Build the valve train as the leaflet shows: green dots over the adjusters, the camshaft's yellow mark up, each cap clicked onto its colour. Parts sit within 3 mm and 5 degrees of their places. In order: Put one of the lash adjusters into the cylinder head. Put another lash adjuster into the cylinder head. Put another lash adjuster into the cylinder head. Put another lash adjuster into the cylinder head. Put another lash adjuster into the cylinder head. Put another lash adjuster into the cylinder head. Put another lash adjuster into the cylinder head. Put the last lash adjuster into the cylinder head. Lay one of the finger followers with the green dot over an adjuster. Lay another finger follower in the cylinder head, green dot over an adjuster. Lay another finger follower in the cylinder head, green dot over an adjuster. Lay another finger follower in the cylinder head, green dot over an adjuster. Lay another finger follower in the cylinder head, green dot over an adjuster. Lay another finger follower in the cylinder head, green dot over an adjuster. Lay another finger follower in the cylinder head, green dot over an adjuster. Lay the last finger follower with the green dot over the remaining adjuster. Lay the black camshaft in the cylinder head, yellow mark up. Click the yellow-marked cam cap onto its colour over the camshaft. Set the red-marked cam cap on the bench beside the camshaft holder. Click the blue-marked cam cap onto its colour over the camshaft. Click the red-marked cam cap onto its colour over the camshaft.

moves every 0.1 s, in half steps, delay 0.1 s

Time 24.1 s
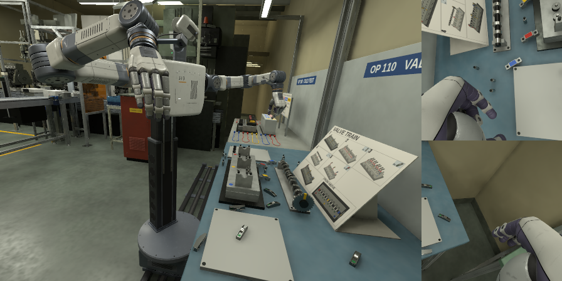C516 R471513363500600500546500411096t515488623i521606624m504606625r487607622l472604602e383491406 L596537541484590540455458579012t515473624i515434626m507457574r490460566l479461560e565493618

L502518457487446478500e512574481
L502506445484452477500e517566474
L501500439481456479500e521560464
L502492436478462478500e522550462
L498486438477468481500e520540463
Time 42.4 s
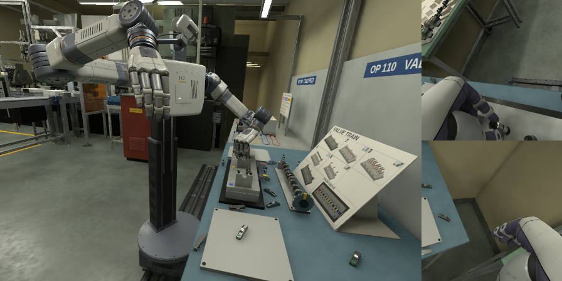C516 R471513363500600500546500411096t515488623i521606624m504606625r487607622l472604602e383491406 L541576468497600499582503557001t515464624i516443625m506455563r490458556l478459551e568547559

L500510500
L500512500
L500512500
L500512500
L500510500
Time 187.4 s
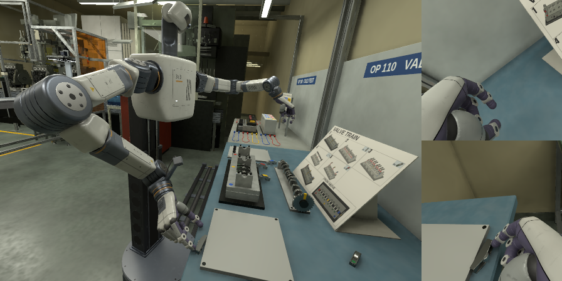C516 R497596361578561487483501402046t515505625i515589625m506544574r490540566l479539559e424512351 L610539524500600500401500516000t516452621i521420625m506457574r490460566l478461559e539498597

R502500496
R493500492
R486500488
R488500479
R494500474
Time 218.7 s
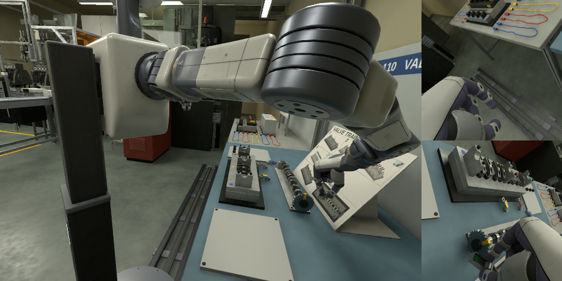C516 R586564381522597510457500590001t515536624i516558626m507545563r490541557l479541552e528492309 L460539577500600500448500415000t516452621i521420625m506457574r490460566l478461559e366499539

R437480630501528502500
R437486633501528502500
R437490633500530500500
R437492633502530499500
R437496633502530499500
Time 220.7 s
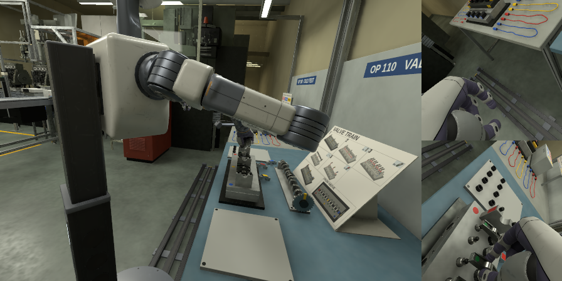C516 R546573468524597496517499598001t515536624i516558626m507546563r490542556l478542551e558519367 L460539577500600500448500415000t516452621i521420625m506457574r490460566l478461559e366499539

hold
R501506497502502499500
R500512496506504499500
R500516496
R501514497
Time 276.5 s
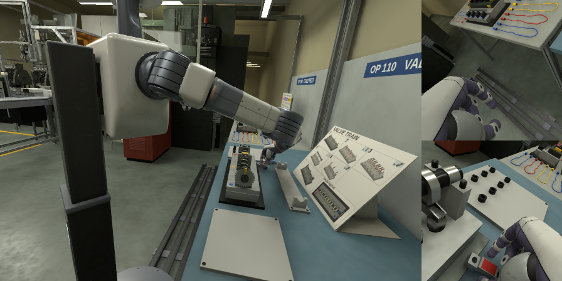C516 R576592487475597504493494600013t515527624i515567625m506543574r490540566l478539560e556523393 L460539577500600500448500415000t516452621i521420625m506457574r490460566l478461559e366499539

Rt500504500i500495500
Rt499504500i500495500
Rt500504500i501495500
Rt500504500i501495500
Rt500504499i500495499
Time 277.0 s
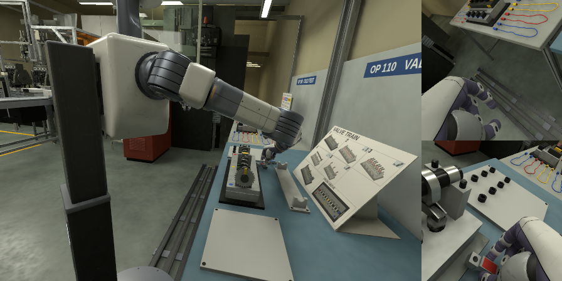C516 R576592487475597504493494600005t515532625i516561626m506543574r490540566l478539560e556523393 L460539577500600500448500415000t516452621i521420625m506457574r490460566l478461559e366499539

Rt501511496i501489496m500500498r500500498l501500498
Rt502518493i503482492m500500497r500500497
Rt502520492i503482492m500500497r500500497l501501497
R500492500t502520493i503482493m500500497r500500497
R500484500500498500500m500500497r500500497l501500498
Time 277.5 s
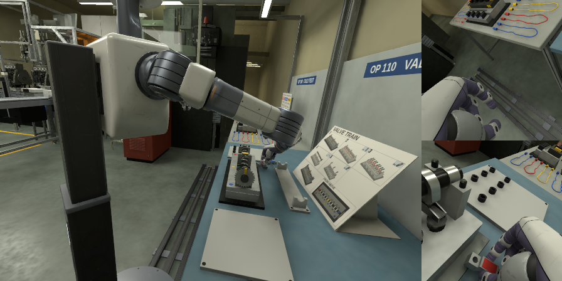C516 R576592487475597504493494600002t515534624i516559625m506544571r490540563l479540557e556523392 L460539577500600500448500415000t516452621i521420625m506457574r490460566l478461559e366499539

R502478496500490496500m500500497r500500497l500500498
R503478494500480493500i503481493m500500497r500500497l500500498
R505482488500468488500e505484516
R505488485500458488500m500500497r500501497l500501498
R507494480500450484500
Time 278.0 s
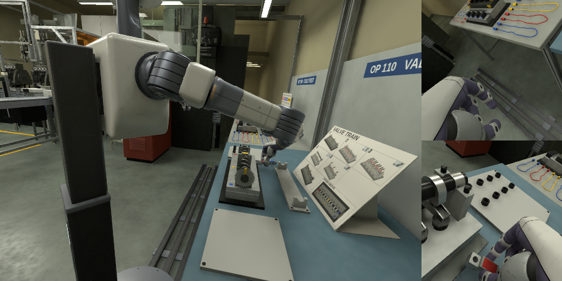C516 R577588485480598501478495597002t515534624i516559625m506544567r490540559l479540554e556520394 L460539577500600500448500415000t516452621i521420625m506457574r490460566l478461559e366499539

R507496477502442483500m500500497l500501498
R508498474503440482500
R508500474506442483500m500501498r500501499l500501499
R508502474507448484500
R509504476506458487500
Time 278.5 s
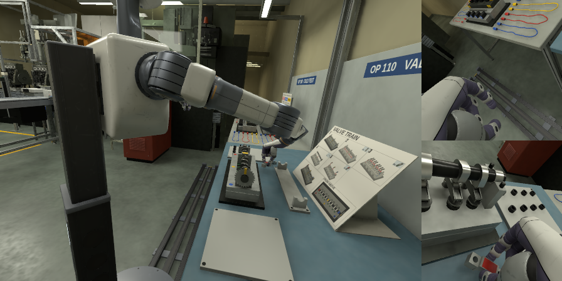C516 R579587479495600498437498577003t515534624i516559625m506545563r490542557l478542552e555520400 L460539577500600500448500415000t516452621i521420625m506457574r490460566l478461559e366499539

R507508484503472494500r499501499
R504514491502482496500
R501514497
R499512498
hold
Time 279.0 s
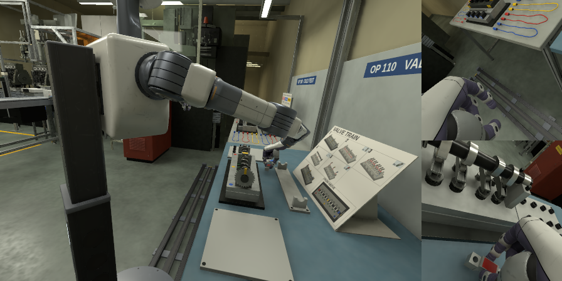C516 R581590476500600501423499564003t515534624i516559625m506545563r490542556l478542551e554520402 L460539577500600500448500415000t516452621i521420625m506457574r490460566l478461559e366499539

R500502500
hold
hold
hold
R502506499505502504500
R502510496509504507500
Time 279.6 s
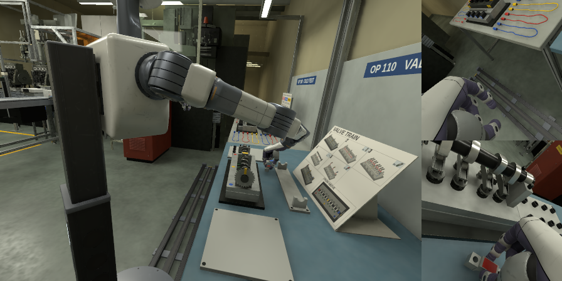C516 R581590476499600501424499564003t515534624i516559625m506545563r490542556l478542551e554521402 L460539577500600500448500415000t516452621i521420625m506457574r490460566l478461559e366499539

R502516496
R502514499504502502500
R498512501
R498508501
R500506500
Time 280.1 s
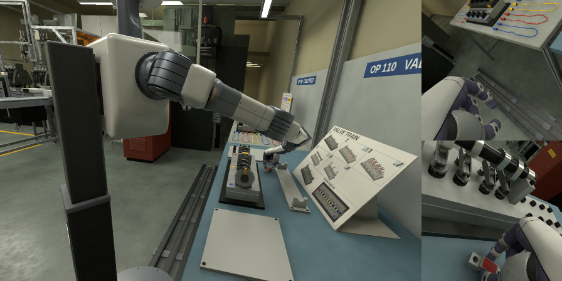C516 R581593476497600505425494566003t515534624i516559625m506545563r490542556l478542551e553523403 L460539577500600500448500415000t516452621i521420625m506457574r490460566l478461559e366499539

hold
hold
R500500500
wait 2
Rt502510497i502490497
Rt500499500i500499500
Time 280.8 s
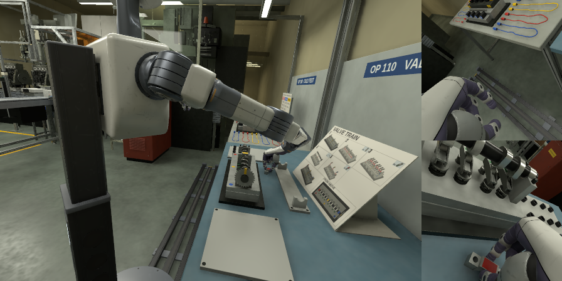C516 R581594476497600505425494566003t515534624i516560625m506545563r490542556l478542551e553524403 L460539577500600500448500415000t516452621i521420625m506457574r490460566l478461559e366499539

Rt500498500i500502500
Rt500496500i500504500
Rt500492500i499509500m500500502r500499502l500499501
Ri499508500m500501504r501497503l501497503
Rt500496500i500504500m500500505r500498506l500499503
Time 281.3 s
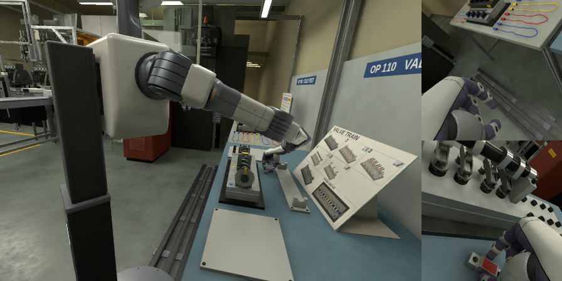C516 R581594476497600505425494566014t515527624i515567626m506545564r490542557l478541552e553524403 L460539577500600500448500415000t516452621i521420625m506457574r490460566l478461559e366499539

Rm500497506r500499504l501499505
Rm500497505r500500503l501499504
Rm500500505r500500502l501499504
R500496500r500500502l500500502
R500490500m500500502r500500502l500500502
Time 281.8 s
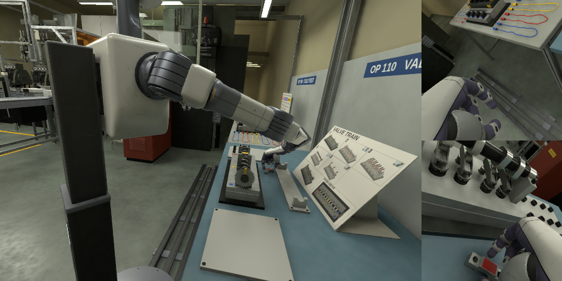C516 R581594476497600505425494566016t515525624i516569626m507544573r490540563l479539558e553524403 L460539577500600500448500415000t516452621i521420625m506457574r490460566l478461559e366499539

R500478500m500500501r500500502e510484489
R500470500r500500502e512478486
R500466500
R499472498
R500482500
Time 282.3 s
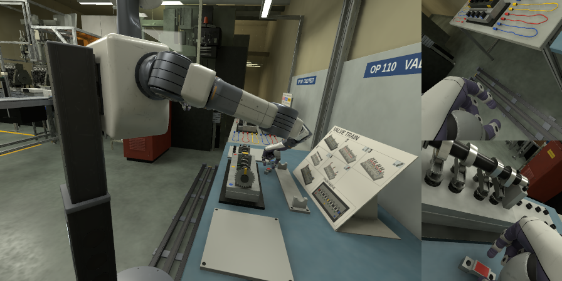C516 R581588476497600505425495566016t515525624i516569626m507543574r490540566l479539560e555520400 L460539577500600500448500415000t516452621i521420625m506457574r490460566l478461559e366499539

R500492500
hold
R500500500
hold
Rt500494500i499506499
R500498500500504500500t500482500i499517499
R502494503500508500500t500475500i500525500
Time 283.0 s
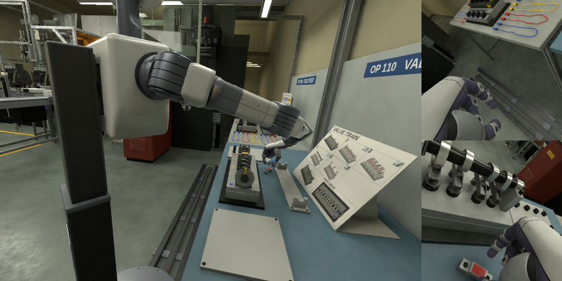C516 R581587476497600505425494566021t515522624i515572625m507543574r490540566l479539560e556519399 L460539577500600500448500415000t516452621i521420625m506457574r490460566l478461559e366499539

R504492507500516500500i500519500
R506490515500524500500
R508492521500534500500
R510492524500544500500
R512496528500554500500
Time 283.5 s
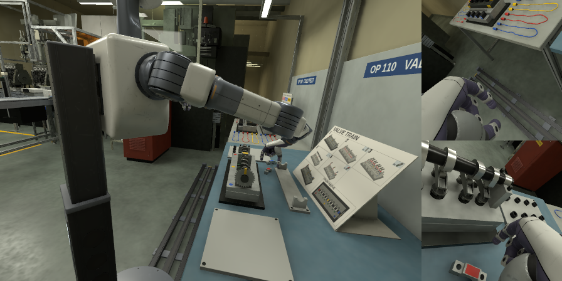C516 R582585479498600505438495579055t515499624i515595625m507543574r490540566l479539560e557519395 L460539577500600500448500415000t516452621i521420625m506457574r490460566l478461559e366499539

R513496530499560498500e510488469
R513498530499562498500e510484478
R513498530500564500500e510476482
R512500528500564500500
R512500528498564501500
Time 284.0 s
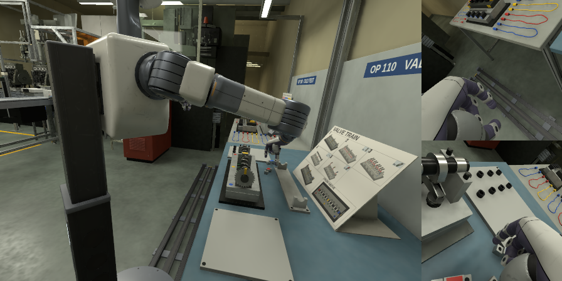C516 R585584485500600504478496598055t515499624i515595625m507543574r490540566l479539560e558516390 L460539577500600500448500415000t516452621i521420625m506457574r490460566l478461559e366499539

R512498528498564501500
R512498528500564500500
R510498529500564500500
R512498528501564502500
R512500528499566503500e492476546
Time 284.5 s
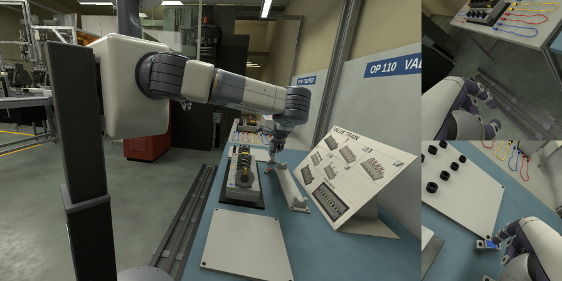C516 R588584492501600502535497594055t515499624i515595625m507543574r490540566l479539560e559506395 L460539577500600500448500415000t516452621i521420625m506457574r490460566l478461559e366499539

R512502528498566501500e487486549
R514500531498566501500e482496557
R516500530498566501500e478506562
R516502530499564503500e473510565
R514504531500562500500
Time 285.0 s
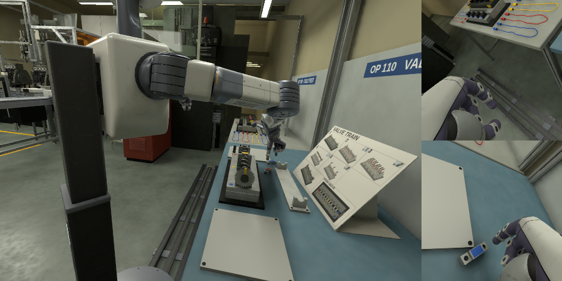C516 R592584499501600501578499563055t515499624i515595625m507543574r490540566l479539560e555505409 L460539577500600500448500415000t516452621i521420625m506457574r490460566l478461559e366499539

R513506530500554500500
R511510526498546501500
R508512518498534501500
R504516511500522500500
R502514503
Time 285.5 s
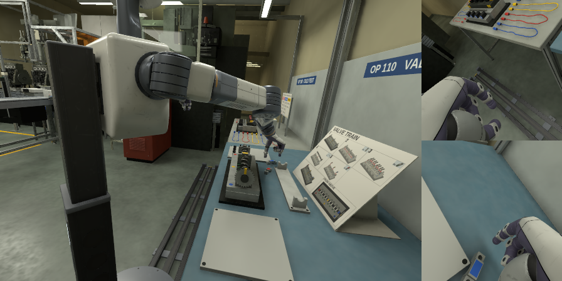C516 R594586505500600500595500531055t515499624i515595625m507543574r490540566l479539560e549509421 L460539577500600500448500415000t516452621i521420625m506457574r490460566l478461559e366499539

R501510502500504500500
R502506499
hold
hold
hold
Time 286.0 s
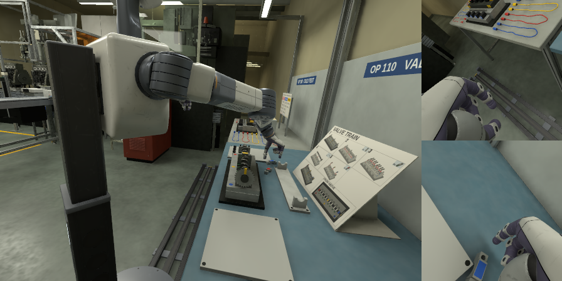C516 R595588505500600500597500526055t515499624i515595625m507543574r490540566l479539560e547511423 L460539577500600500448500415000t516452621i521420625m506457574r490460566l478461559e366499539

R500516500t500506500i500494500
R500530500
R498538501t500506500i500494500
R498530501t500505500i500494500
R500524500t500505500i500494500
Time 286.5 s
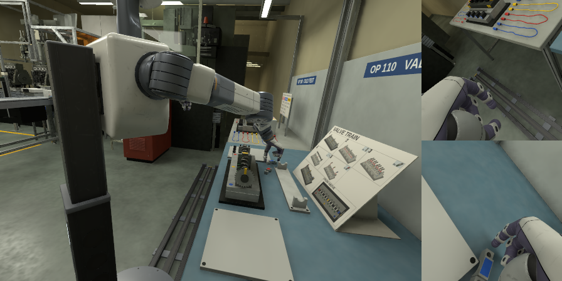C516 R594594505500600500596500526044t515506624i515587625m507543574r490540566l479539560e545515425 L460539577500600500448500415000t516452621i521420625m506457574r490460566l478461559e366499539

R500514500t500505500i500494500
Rt500505500i500495500
R500502500t500504500i500495500
hold
R500500500t501512499i501487499m500500498r500501498l500500498
R500492500t501521498i502479497m500500497r500500497l501500497
R500482500500498500500t502523497i503477496m500500497r500500497
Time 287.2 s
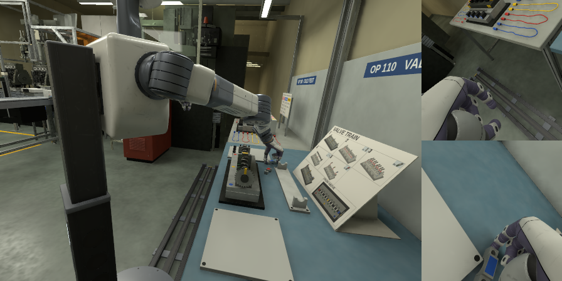C516 R594596505500600500596500526036t515511624i515581625m507544573r490540565l479539559e544516425 L460539577500600500448500415000t516452621i521420625m506457574r490460566l478461559e366499539

R501462497500492500500t502525496i503476495m500500497r500500497l501501497
R496444493500482500500m500500497r500500497e536452463
R493424483500470500500m500500497r500500497l500500498
R483416471500458500500m500500497r500500497l500500498
R473412453501448502500
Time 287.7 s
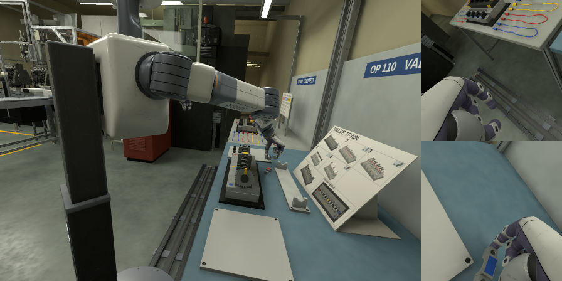C516 R594586504500600500593500536036t515511624i516580625m507544568r490540560l479540555e550509419 L460539577500600500448500415000t516452621i521420625m506457574r490460566l478461559e366499538

R462416439501440502500m500500497r500501498l500501498
R457426428498436501500e542444378
R454440425498434501500e529452383 Le500502500
R453454423498434501500m500501498r500501498l500501498e517462388
R453464423501436502500e510474392
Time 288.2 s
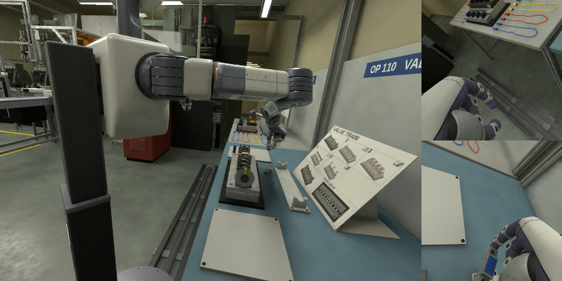C516 R584567488500600500562500578036t515511624i516580625m507544564r490541558l479541552e562493387 L460539577500600500448500415000t516452621i521420625m506457574r490460566l478461559e366499538

R454470422501436502500
R454474422499434503500r499502499
R453478423498434501500
R454480425500434500500
R454484425501436502500
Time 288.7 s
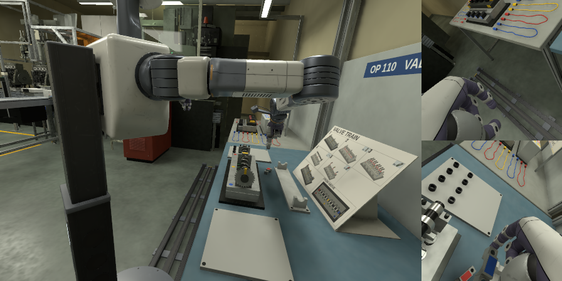C516 R574560472500600500520500598036t515511624i516580625m507545563r490543556l478542551e562491369 L460539577500600500448500415000t516452621i521420625m506457574r490460566l478461559e366499539

R455488424499436503500
R454490422499434503500
R454492422500434500500e487510447
R452494422500434500500e486506453
R452494422498436501500e486504457
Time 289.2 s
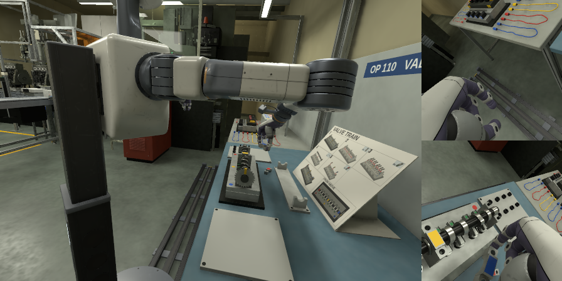C516 R562557452501600501463500593036t515511624i516580625m507545563r490543556l478542551e558495351 L460539577500600500448500415000t516452621i521420625m506457574r490460566l478461559e366499539

R450496418498434501500e486506460
R450498416498434501500e486506464
R448500412499434503500e485502462
R446500409499436503500
R442502406498438501500
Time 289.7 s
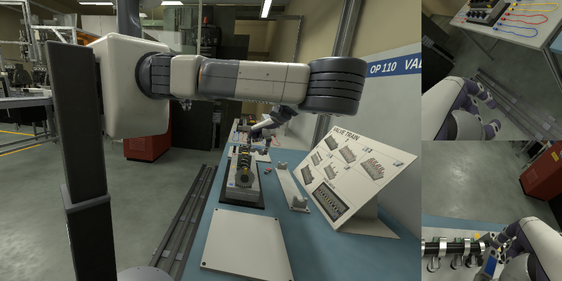C516 R550556432500600501421500561036t515511624i516580625m507545563r490543556l478542551e554495341 L460539577500600500448500415000t516452621i521420625m506457574r490460566l478461559e366499538

R441508405498440501500
R446520413498446501500
R455530424498456501500
R472536452498470501500
R486534476498482501500
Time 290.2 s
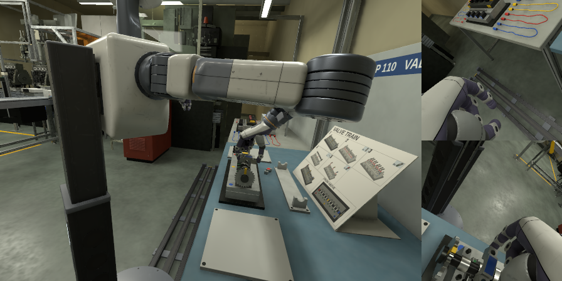C516 R537560412501600501403500522036t515511624i516580625m507545563r490543556l478542551e549497332 L460539577500600500448500415000t516452621i521420625m506457574r490460566l478461559e366499538

R496524493
R500514500
hold
R500502500
hold
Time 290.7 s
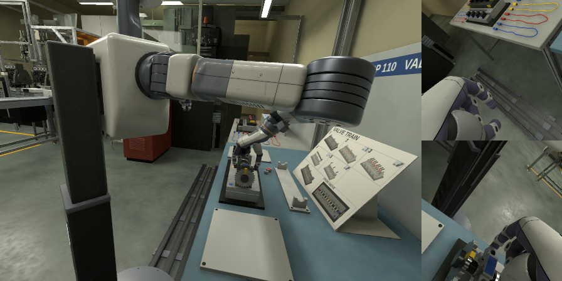C516 R536564411500600500402500517036t515511624i516580625m507545563r490543556l478542551e549498333 L460539577500600500448500415000t516452621i521420625m506457574r490460566l478461559e366499539

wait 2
R501502502
R502504503498502501500
R502508503
R501512502t503525496i501476496
R500514500
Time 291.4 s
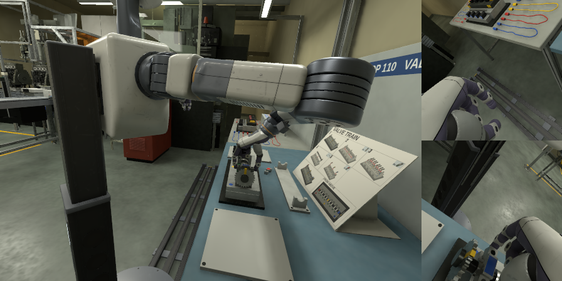C516 R536565411500600500402500518036t515511624i516580625m507545563r490543556l478542551e550498334 L460539577500600500448500415000t516452621i521420625m506457574r490460566l478461559e366499539

R499514498
R499514498
R500518500
R500520500
R500518500
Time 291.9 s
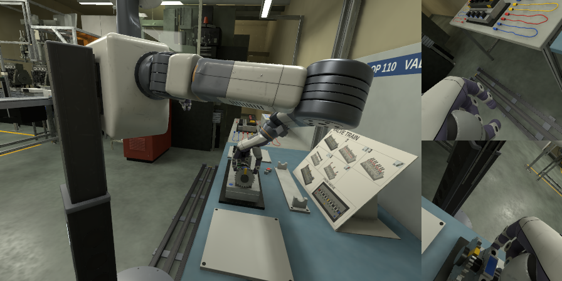C516 R536568411500600499402500518036t516511624i514580625m507545563r490543556l478542551e550499334 L460539577500600500448500415000t516452621i521420625m506457574r490460566l478461559e366499538

hold
hold
R503506501
R502500499t501525496
R500494500
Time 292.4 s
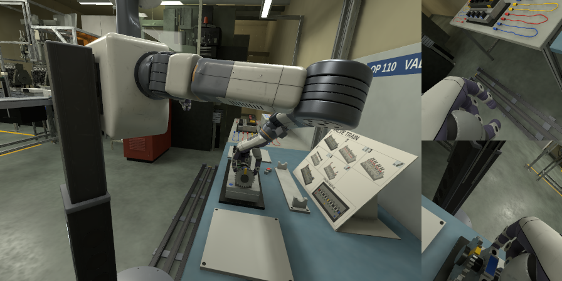C516 R536568411500600500402500518036t516511624i514580625m507545563r490543556l478542551e550499334 L460539577500600500448500415000t516452621i521420625m506457574r490460566l478461559e366499538

R500492500
R501492502
R501492502
hold
hold
R500496500t500512499i501487499
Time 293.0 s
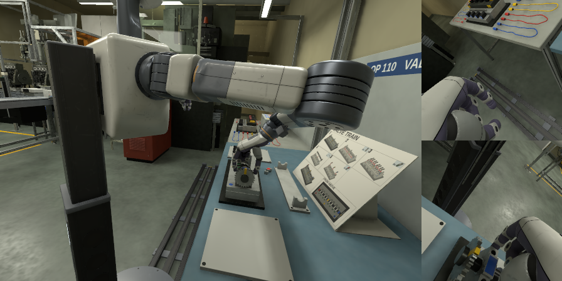C516 R536568411499600499402499518037t515511624i514581626m507545563r490543556l478542551e550499334 L460539577500600500448500415000t516452621i521420625m506457574r490460566l478461559e366499539

R500498500t500499500i500499500
Rt500498500i500502500
R500494500t500496500i500504500
R500488500t500491500i500510500m500499503r500499502l500499501e501492502
R501480502t500488500i501513500m500500506r501496503l501498505e501490502
R503466505499504498500t500492500i501509500m500500506r500499505l500499504e500488500
R508458514497510499500m500500506r500499504l501498504
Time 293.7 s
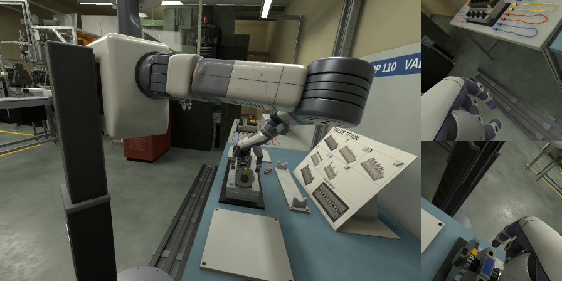C516 R537565411500600500402500518054t515500625i514594626m507544567r490540558l478540554e550497334 L460539577500600500448500415000t516452621i521420625m506457574r490460566l478461559e366499539

R523464535497524499500m500499505r500501505l501499504
R539480558497536502500i500499500m500499504l501499504
R551494574495548503500r500501503
R556498579493556504500r500500502
R555500577493562504500e519498540
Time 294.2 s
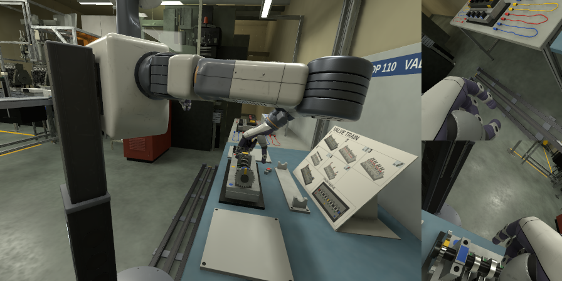C516 R544559423498600496410500543056t515498624i515595626m507543574r490541564l479539559e554497340 L460539577500600500448500415000t516452621i521420625m506457574r490460566l478461559e366499538

R550500573495562503500r500499501e515496533
R548502569496562505500r500499501e513494530
R547502568498562504500
R546506563496560505500
R545506561496560505500
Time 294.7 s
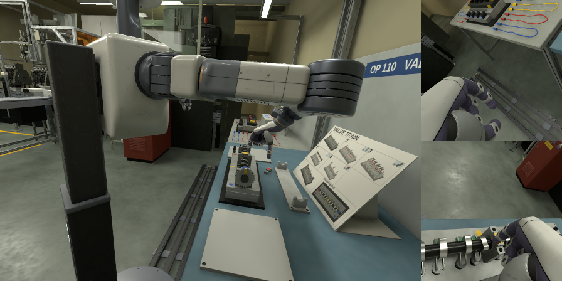C516 R556559439491599494442500581056t515498624i515595626m507543574r490540566l479539559e557496348 L460539577500600500448500415000t516452621i521420625m506457574r490460566l478461559e366499538

R545508561499562505500
R543510561499562505500
R543512561500562507500e510492529
R543514561500560507500
R545518561501560506500
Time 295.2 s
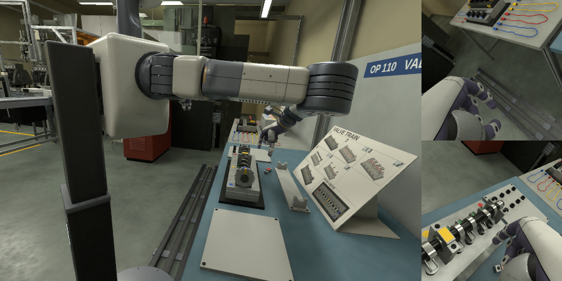C516 R566561454483599498488500599056t515498624i515595626m507543574r490540566l479539559e559495356 L460539577500600500448500415000t516452621i521420625m506457574r490460566l478461559e366499539

R545524561501562506500
R545532561503562505500
R544538560503560505500
R541554557503560505500e509492567
R538568552503558505500
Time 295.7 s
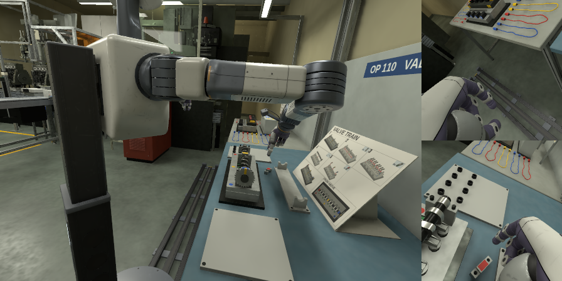C516 R577568469479597509537500593056t515498624i515595626m507543574r490540566l479539559e562495368 L460539577500600500448500415000t516452621i521420625m506457574r490460566l478461559e366499539

R524578537502548503500
R515582521503538501500
R507568508503522501500
R503552501
R499530498500502500500
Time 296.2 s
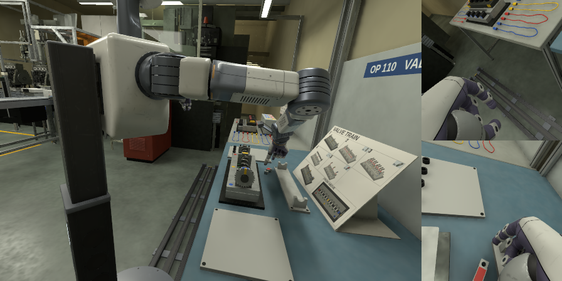C516 R581585476480596517564500576056t515498624i515595626m507543574r490540566l479539559e562500377 L460539577500600500448500415000t516452621i521420625m506457574r490460566l478461559e366499539

R499518498
hold
hold
hold
hold
R502514499t500505500i500497500
